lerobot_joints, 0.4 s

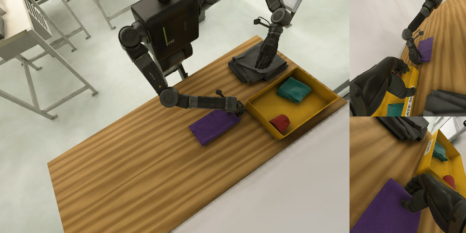R joints 53 0 -68 56 67 -64 -43, 465 98 818, -1 -15 -99, 3 99 -15, 28, tips 15 25 124, 21 70 125, 4 66 125, -12 64 122, -28 67 109. L joints 46 90 -59 113 125 -42 -57, 371 326 1012, 11 -18 -98, -52 83 -21, 52, tips 15 -13 124, 21 -81 125, 4 -81 125, -13 -81 122, -28 -83 110. Torso joints 372. Base. Camera 711 -334 1786, -41 12 -91, 54 83 -14
{"right_j1.pos": 53.3, "right_j2.pos": -0.4, "right_j3.pos": -67.7, "right_j4.pos": 56.5, "right_j5.pos": 66.7, "right_j6.pos": -63.8, "right_j7.pos": -42.6, "right_grip.pos": 29, "right_thumb_x.pos": 15.0, "right_thumb_y.pos": 25.2, "right_thumb_z.pos": 124.4, "right_index_x.pos": 20.9, "right_index_y.pos": 70.4, "right_index_z.pos": 124.8, "right_middle_x.pos": 4.1, "right_middle_y.pos": 66.4, "right_middle_z.pos": 125.2, "right_ring_x.pos": -12.3, "right_ring_y.pos": 64.3, "right_ring_z.pos": 122.1, "right_little_x.pos": -28.0, "right_little_y.pos": 66.7, "right_little_z.pos": 109.0, "left_j1.pos": 45.8, "left_j2.pos": 90.3, "left_j3.pos": -59.3, "left_j4.pos": 112.9, "left_j5.pos": 125.4, "left_j6.pos": -41.6, "left_j7.pos": -57.1, "left_grip.pos": 54, "left_thumb_x.pos": 14.6, "left_thumb_y.pos": -13.3, "left_thumb_z.pos": 124.5, "left_index_x.pos": 20.7, "left_index_y.pos": -80.6, "left_index_z.pos": 124.9, "left_middle_x.pos": 3.9, "left_middle_y.pos": -80.6, "left_middle_z.pos": 125.1, "left_ring_x.pos": -12.5, "left_ring_y.pos": -80.8, "left_ring_z.pos": 121.7, "left_little_x.pos": -27.6, "left_little_y.pos": -82.5, "left_little_z.pos": 109.6, "t1.pos": 371.7, "forward.pos": 0.0, "left.pos": 0.0, "turn_left.pos": 0.0}

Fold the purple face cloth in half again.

{"right_j1.pos": 54.1, "right_j2.pos": -0.7, "right_j3.pos": -69.0, "right_j4.pos": 56.0, "right_j5.pos": 65.2, "right_j6.pos": -65.5, "right_j7.pos": -41.2, "right_grip.pos": 15, "right_thumb_x.pos": 15.0, "right_thumb_y.pos": 32.5, "right_thumb_z.pos": 124.5, "right_index_x.pos": 20.9, "right_index_y.pos": 63.5, "right_index_z.pos": 125.6, "right_middle_x.pos": 4.1, "right_middle_y.pos": 58.5, "right_middle_z.pos": 125.3, "right_ring_x.pos": -12.3, "right_ring_y.pos": 54.5, "right_ring_z.pos": 121.2, "right_little_x.pos": -27.0, "right_little_y.pos": 58.5, "right_little_z.pos": 109.0, "left_j1.pos": 45.9, "left_j2.pos": 90.3, "left_j3.pos": -59.2, "left_j4.pos": 112.9, "left_j5.pos": 125.3, "left_j6.pos": -41.7, "left_j7.pos": -57.0, "left_grip.pos": 54, "left_thumb_x.pos": 14.6, "left_thumb_y.pos": -13.3, "left_thumb_z.pos": 124.5, "left_index_x.pos": 20.7, "left_index_y.pos": -80.8, "left_index_z.pos": 124.9, "left_middle_x.pos": 3.9, "left_middle_y.pos": -80.6, "left_middle_z.pos": 125.1, "left_ring_x.pos": -12.5, "left_ring_y.pos": -81.0, "left_ring_z.pos": 121.7, "left_little_x.pos": -27.6, "left_little_y.pos": -82.7, "left_little_z.pos": 109.5, "t1.pos": 371.5, "forward.pos": 0.0, "left.pos": 0.0, "turn_left.pos": 0.0}
